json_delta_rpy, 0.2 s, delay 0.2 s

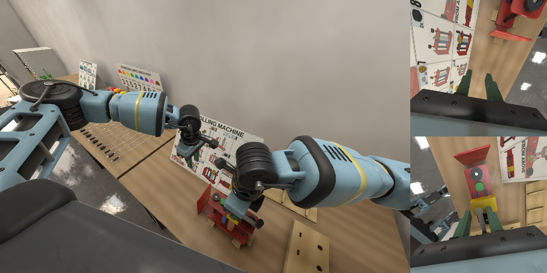R 320 -10 195, 1 2 -100, 95 -31 0, 34. L 457 183 173, 0 0 -100, -95 30 0, 30. Base. Camera 135 26 617, 72 24 -65, 31 -95 0

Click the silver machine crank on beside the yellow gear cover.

{"right": {"position": {"x": 0.2, "y": 0.1, "z": -7.4}}}
